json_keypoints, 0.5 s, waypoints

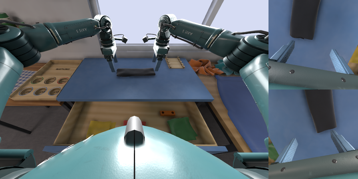R 585 -129 900, 0 7 -100, 100 0 0, 85. L 582 122 898, 0 -8 -100, -100 1 0, 91. Base. Head 0 49. Camera 107 0 1212, 66 0 -75, 0 -100 0
{"right": {"points": [585.1, -137.0, 1019.6, 532.8, -128.6, 899.8, 637.9, -128.4, 900.0]}, "left": {"points": [582.2, 131.2, 1017.6, 526.1, 122.2, 898.2, 637.1, 121.4, 897.7]}, "base": [0.0, 0.0, 0.000], "head": [0.002, 0.851]}

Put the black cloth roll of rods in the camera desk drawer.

{"right": {"points": [585.1, -137.1, 1019.3, 532.8, -128.7, 899.5, 637.9, -128.4, 899.7]}, "left": {"points": [582.2, 131.2, 1017.6, 526.1, 122.1, 898.2, 637.1, 121.5, 897.7]}, "base": [4.3, 0.0, 0.000]}
